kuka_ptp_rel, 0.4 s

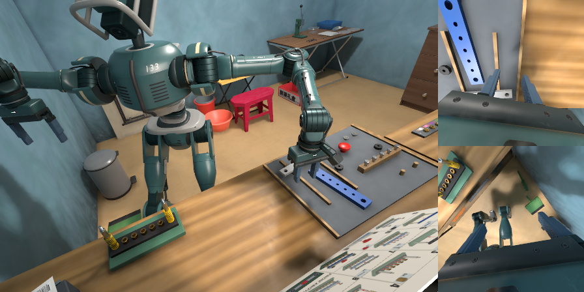R joints 128 65 -103 126 -65 99 -120, 329 -255 310, 0 0 -100, 0 -100 0, 110. L joints 106 99 -118 102 86 -79 22, 318 534 93, 0 -1 -100, 31 -95 1, 46. Torso joints 323. Base. Camera 826 359 623, -79 -13 -60, -7 99 -13

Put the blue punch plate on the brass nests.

L: PTP_REL {A1 -3.02, A2 0.89, A3 -0.30, A4 -14.21, A5 3.54, A6 4.50, A7 -2.40}
